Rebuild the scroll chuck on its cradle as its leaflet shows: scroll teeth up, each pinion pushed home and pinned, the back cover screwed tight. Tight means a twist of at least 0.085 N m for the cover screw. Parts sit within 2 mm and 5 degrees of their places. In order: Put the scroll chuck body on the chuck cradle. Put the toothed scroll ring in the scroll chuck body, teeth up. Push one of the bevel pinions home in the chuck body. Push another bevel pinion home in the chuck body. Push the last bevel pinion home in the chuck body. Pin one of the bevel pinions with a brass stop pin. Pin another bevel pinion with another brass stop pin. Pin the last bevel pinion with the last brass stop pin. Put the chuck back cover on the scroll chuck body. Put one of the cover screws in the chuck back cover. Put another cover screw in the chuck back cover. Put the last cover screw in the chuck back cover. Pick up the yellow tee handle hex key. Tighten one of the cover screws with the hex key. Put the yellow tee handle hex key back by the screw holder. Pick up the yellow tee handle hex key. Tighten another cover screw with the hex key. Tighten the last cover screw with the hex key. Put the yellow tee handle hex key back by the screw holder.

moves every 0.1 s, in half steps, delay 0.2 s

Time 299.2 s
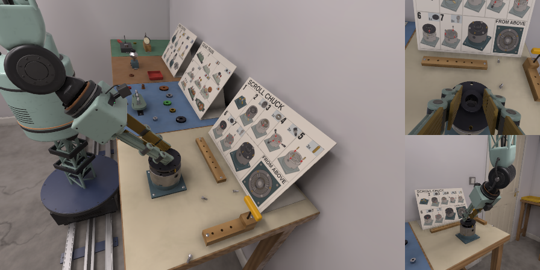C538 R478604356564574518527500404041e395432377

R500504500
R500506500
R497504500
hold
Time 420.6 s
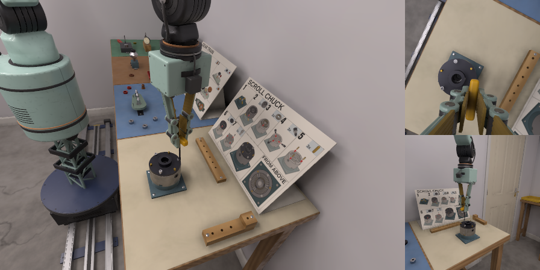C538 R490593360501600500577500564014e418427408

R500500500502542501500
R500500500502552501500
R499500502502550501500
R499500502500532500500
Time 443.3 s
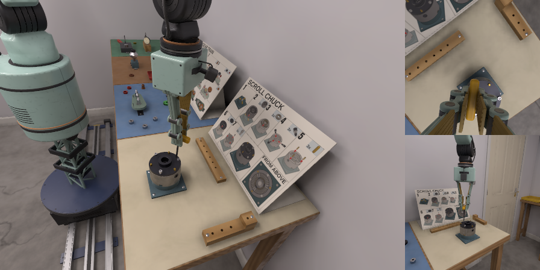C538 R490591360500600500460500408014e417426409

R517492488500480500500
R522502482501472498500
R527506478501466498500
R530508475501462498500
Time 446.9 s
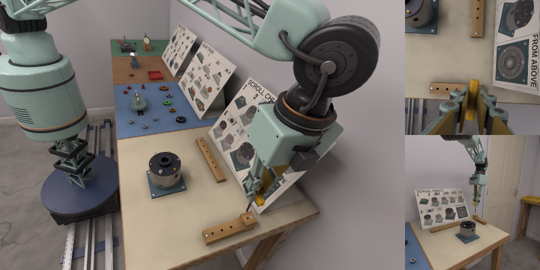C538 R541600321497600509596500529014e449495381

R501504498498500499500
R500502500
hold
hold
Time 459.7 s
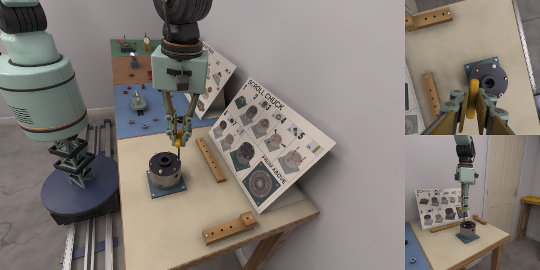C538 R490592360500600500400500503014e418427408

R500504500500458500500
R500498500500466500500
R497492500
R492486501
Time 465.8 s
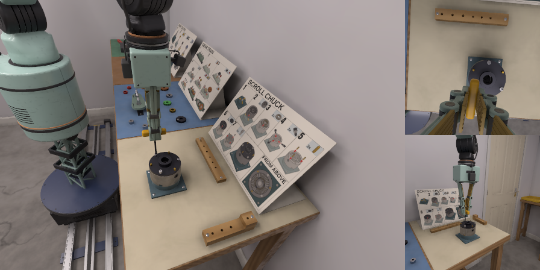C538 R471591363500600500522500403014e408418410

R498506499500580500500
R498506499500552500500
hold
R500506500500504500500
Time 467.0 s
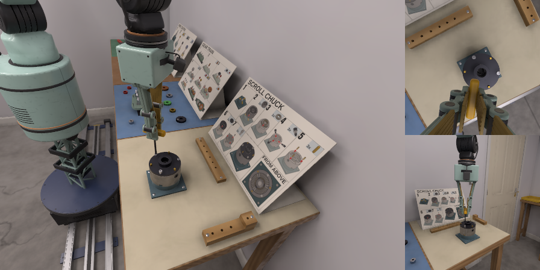C538 R471590363501600500482500402014e407418411

R500500500500416500500
R500500500500416500500
R500500500500416500500
R500500500500414500500
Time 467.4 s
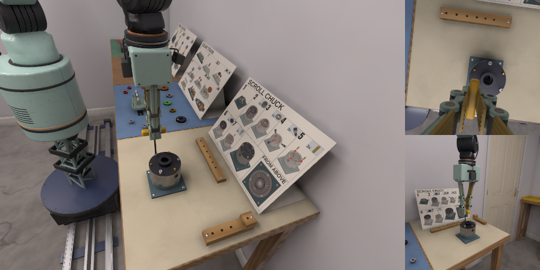C538 R471590363500600500542500409014e407418410

R500500500500414500500
R500500500500416500500
R500500500500416500500
R500500500500414500500
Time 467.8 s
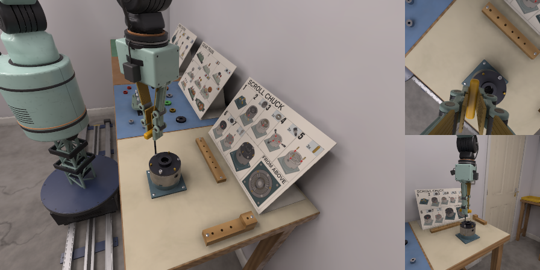C538 R471590363500600500587500450014e407418410

R499500502500414500500
R500500500500416500500
R500500500500416500500
R500500500500414500500
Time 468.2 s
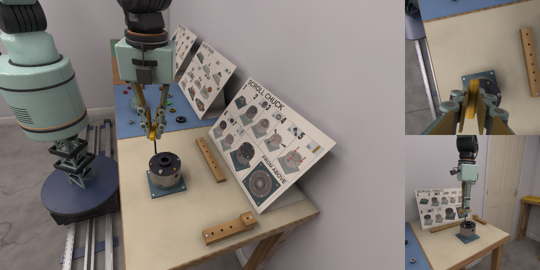C538 R471590363500600500600500510014e407418410

R500500500500414500500
R500500500500416500500
R500500500500416500500
R500500500500414500500
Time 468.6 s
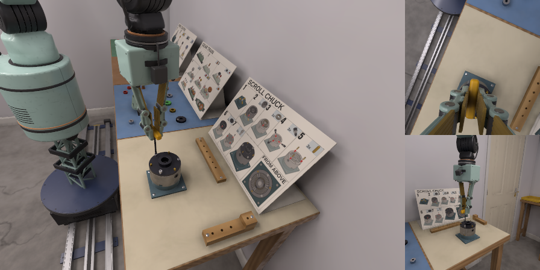C538 R471590363500600500576500565014e407418410

R500500500500414500500
R498498499500414500500
R498500499500416500500
R500500500500416500500
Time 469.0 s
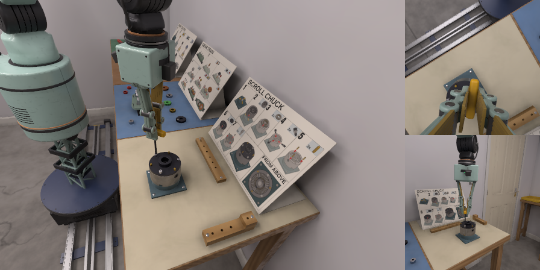C538 R471590363500600500524500597014e407418410

R500500500500414500500
R500500500500414500500
R501500498500414500500
R501500498500416500500
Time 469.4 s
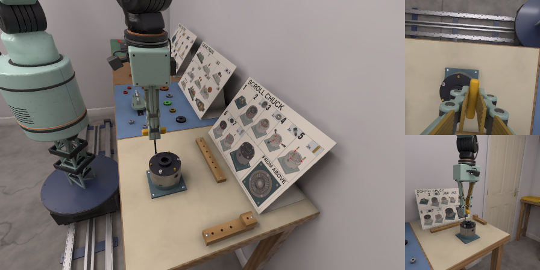C538 R471590363500600500463500593014e407418410

R500500500500416500500
R499500502500416500500
R500500500500414500500
R500498500500414500500
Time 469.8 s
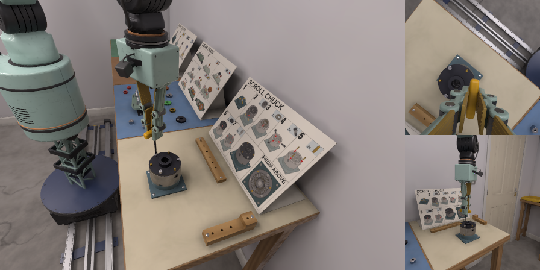C538 R471590363500600500416500555014e407418410

R500500500500414500500
R500500500500414500500
R500500500500416500500
R500500500500416500500
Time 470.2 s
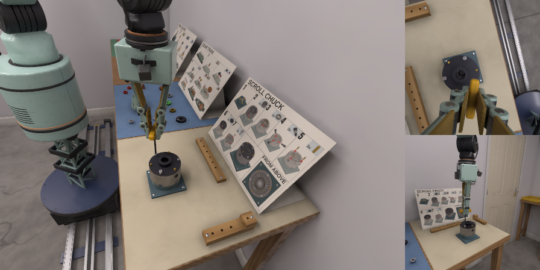C538 R471590363500600500400500496014e407418410

R500504500500436500500
R501510498500470500500
R501512498500514500500
R500508500500554500500
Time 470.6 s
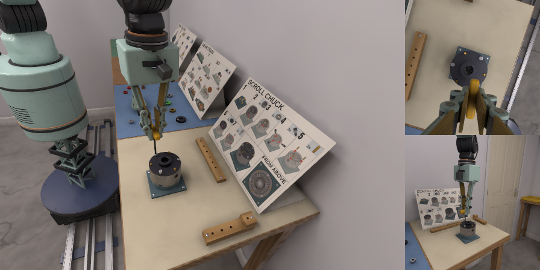C538 R471590363500600500415500447014e407418410

R499506502500578500500
R500504500500586500500
R500502500500586500500
R500502500500584500500
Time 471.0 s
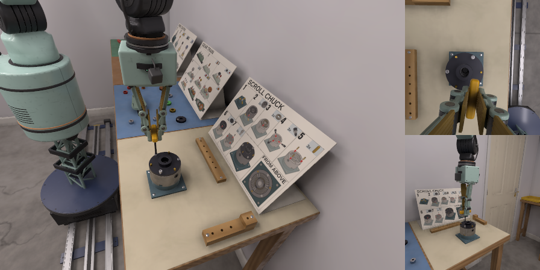C538 R471591363500600500401500484014e408418410

R500502500500584500500
R500502500500586500500
R500502500500586500500
R500500500500584500500
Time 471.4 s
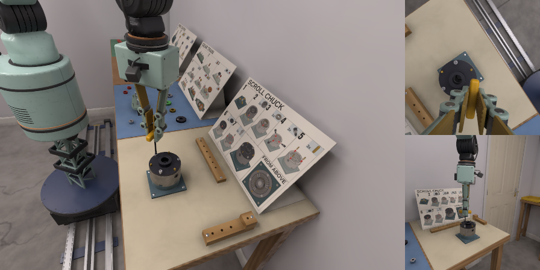C538 R471591363500600500410500543014e408418410

R500500500500584500500
R500502500500584500500
R500502500500584500500
R500502500500584500500
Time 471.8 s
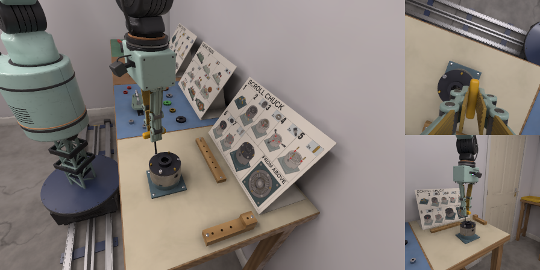C538 R471591363500600500451500587014e408418410

R500502500500584500500
R500502500500584500500
R500502500500584500500
R500500500500584500500
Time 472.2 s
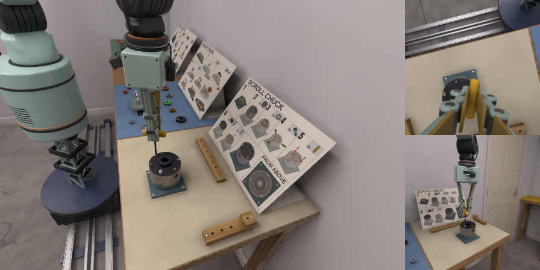C538 R471591363500600500510500599014e408419410

R500502500500584500500
R500502500500584500500
R500502500500584500500
R500500500500586500500
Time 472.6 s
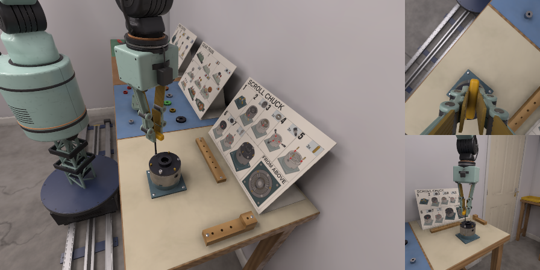C538 R471591363500600500565500576014e408419410

R500500500500584500500
R500500500500584500500
R500502500500584500500
R500502500500584500500
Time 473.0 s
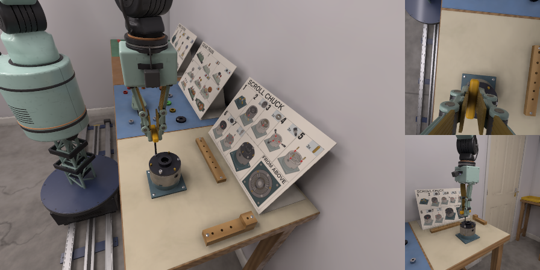C538 R471591363500600500597500525014e408418410

R500502500500584500500
R500502500500584500500
R500502500500584500500
R500500500500584500500
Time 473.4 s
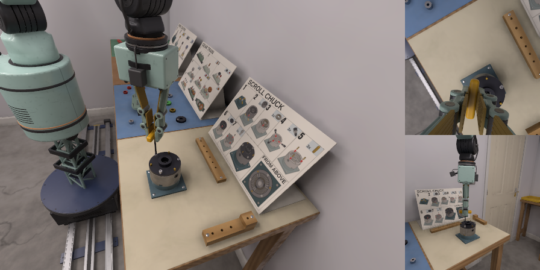C538 R471591363500600500593500464014e408418410

R500500500500584500500
R500502500500584500500
R500502500500584500500
R500500500500584500500
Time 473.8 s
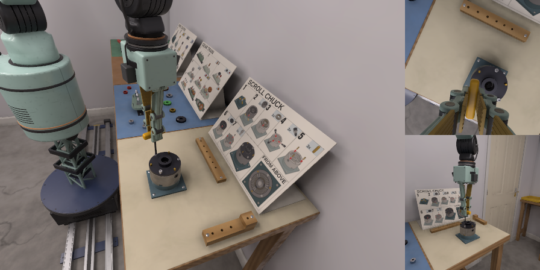C538 R471591363501600500556500417014e408418410

R500500500500584500500
R500500500500586500500
R500500500500584500500
R500500500502576501500
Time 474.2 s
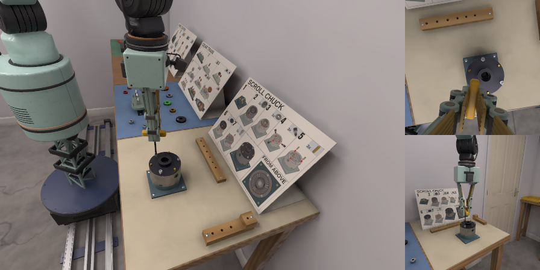C538 R471592363500600500499500400014e408418410

R500500500502546501500
R500500500500518500500
hold
hold
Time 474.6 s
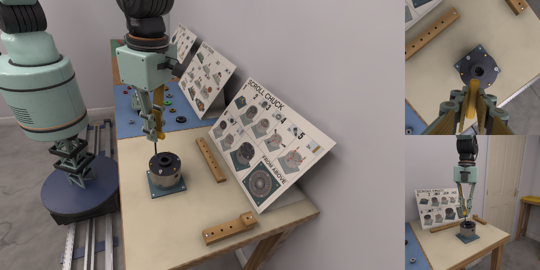C538 R471592363500600500456500410014e408419410

R500494500502486501500
R500488500502470501500
R500490500500446500500
R500496500500426500500
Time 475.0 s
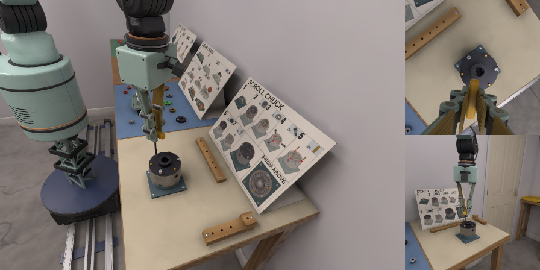C538 R471591363500600500462500408014e408418410

R500500500500416500500
R500500500500416500500
R500500500500416500500
R500500500500416500500
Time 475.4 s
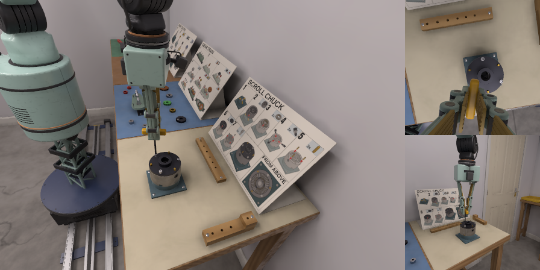C538 R471590363500600500513500401014e407418410

R500498500500414500500
R500498500500414500500
R500500500500414500500
R499500502500416500500
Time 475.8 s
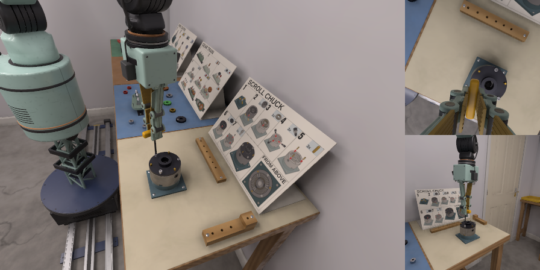C538 R471590363500600500568500427014e407418410

R499500502500416500500
R500500500500414500500
R501500498500414500500
R500500500500414500500
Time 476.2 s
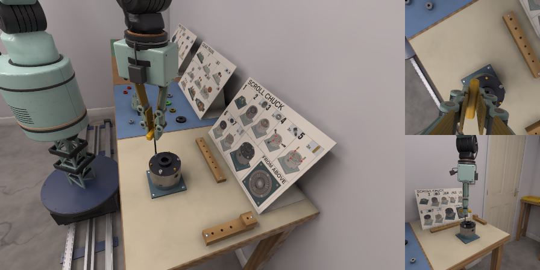C538 R471590364500600500598500479014e407418411

R500500500500416500500
R500500500500416500500
R500500500500414500500
R498500499500414500500
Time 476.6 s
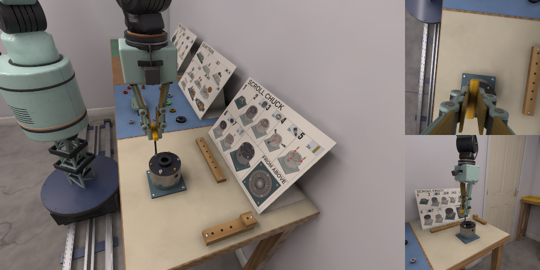C538 R471590363500600500592500540014e407418410

R498500499499414502500
R500500500499414502500
R500500500500414500500
R500500500500416500500
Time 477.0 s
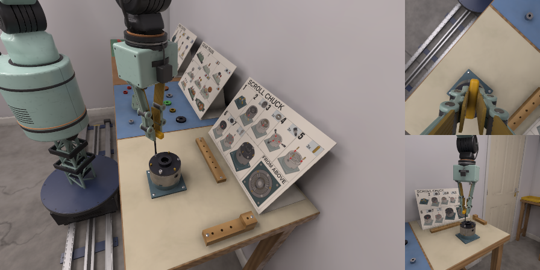C538 R471590363500600500551500586014e407418410

R500500500500416500500
R500500500500414500500
R500498500500414500500
R501498498500416500500
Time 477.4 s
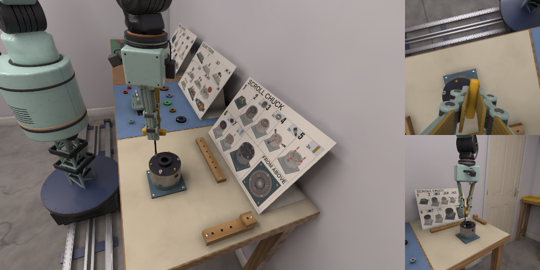C538 R471590363500600500492500600014e407418410

R500500500500416500500
R500500500500414500500
R500500500500414500500
R500500500500414500500
